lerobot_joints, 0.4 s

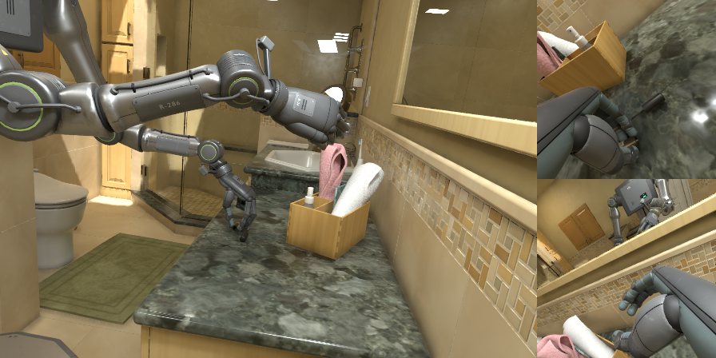R joints 45 -6 67 32 -45 42, 844 87 383, 16 88 -44, 98 -18 -1, 33, tips 18 30 148, 28 81 149, 8 81 149, -12 48 79, -26 47 71. L joints 11 19 76 23 -51 -6, 621 402 21, -3 0 -100, -100 6 3, 13, tips 18 -39 148, 28 -69 150, 7 -71 149, -12 -49 68, -25 -48 62. Torso joints 847. Camera 831 -727 453, -11 97 -23, 99 13 10
{"right_j1.pos": 44.5, "right_j2.pos": -5.9, "right_j3.pos": 66.7, "right_j4.pos": 32.0, "right_j5.pos": -45.5, "right_j6.pos": 41.9, "right_grip.pos": 29, "right_thumb_x.pos": 17.9, "right_thumb_y.pos": 30.1, "right_thumb_z.pos": 148.0, "right_index_x.pos": 28.0, "right_index_y.pos": 81.0, "right_index_z.pos": 149.2, "right_middle_x.pos": 7.8, "right_middle_y.pos": 81.4, "right_middle_z.pos": 149.0, "right_ring_x.pos": -11.9, "right_ring_y.pos": 48.3, "right_ring_z.pos": 78.8, "right_little_x.pos": -25.8, "right_little_y.pos": 46.7, "right_little_z.pos": 71.0, "left_j1.pos": 10.9, "left_j2.pos": 19.5, "left_j3.pos": 75.7, "left_j4.pos": 23.1, "left_j5.pos": -51.3, "left_j6.pos": -6.2, "left_grip.pos": 11, "left_thumb_x.pos": 17.7, "left_thumb_y.pos": -39.4, "left_thumb_z.pos": 148.0, "left_index_x.pos": 28.3, "left_index_y.pos": -68.9, "left_index_z.pos": 149.8, "left_middle_x.pos": 7.5, "left_middle_y.pos": -70.6, "left_middle_z.pos": 148.9, "left_ring_x.pos": -11.8, "left_ring_y.pos": -49.0, "left_ring_z.pos": 68.5, "left_little_x.pos": -25.4, "left_little_y.pos": -48.1, "left_little_z.pos": 62.2, "t1.pos": 847.4}

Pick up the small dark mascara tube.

{"right_j1.pos": 44.5, "right_j2.pos": -5.8, "right_j3.pos": 66.7, "right_j4.pos": 32.0, "right_j5.pos": -45.5, "right_j6.pos": 41.9, "right_grip.pos": 29, "right_thumb_x.pos": 18.1, "right_thumb_y.pos": 30.0, "right_thumb_z.pos": 148.1, "right_index_x.pos": 28.0, "right_index_y.pos": 80.4, "right_index_z.pos": 149.4, "right_middle_x.pos": 7.7, "right_middle_y.pos": 80.9, "right_middle_z.pos": 149.1, "right_ring_x.pos": -12.0, "right_ring_y.pos": 48.4, "right_ring_z.pos": 78.9, "right_little_x.pos": -25.4, "right_little_y.pos": 46.7, "right_little_z.pos": 71.3, "left_j1.pos": 12.2, "left_j2.pos": 19.2, "left_j3.pos": 82.5, "left_j4.pos": 20.8, "left_j5.pos": -54.8, "left_j6.pos": 6.1, "left_grip.pos": 0, "left_thumb_x.pos": 19.8, "left_thumb_y.pos": -56.2, "left_thumb_z.pos": 142.8, "left_index_x.pos": 26.5, "left_index_y.pos": -59.7, "left_index_z.pos": 146.8, "left_middle_x.pos": 6.6, "left_middle_y.pos": -63.8, "left_middle_z.pos": 146.2, "left_ring_x.pos": -11.9, "left_ring_y.pos": -51.1, "left_ring_z.pos": 67.1, "left_little_x.pos": -25.1, "left_little_y.pos": -48.4, "left_little_z.pos": 61.8, "t1.pos": 847.5}
